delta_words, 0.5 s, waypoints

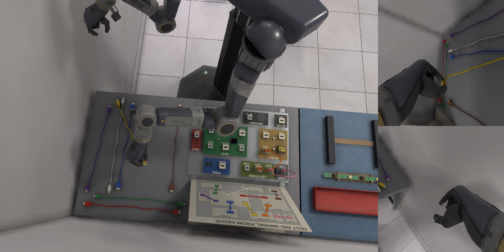R -363 977 649, 0 100 0, -94 0 -35, 17, tips 15 25 124, 15 69 125, 7 44 74, -10 40 66, -22 39 59. L -183 1075 120, 28 89 -36, 79 0 61, 3, tips 15 -34 124, 16 -58 126, 7 -45 63, -10 -43 56, -22 -42 51. Base. Camera 1206, 1 97 24, 100 -1 0

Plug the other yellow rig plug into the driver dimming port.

R open 1t500500500i500500500m500500500r500500500l500500500 L right 47 down 8 near 60 ccw 1 close 3t501491497i501510497m500500501r500500501l500500500 B500500500
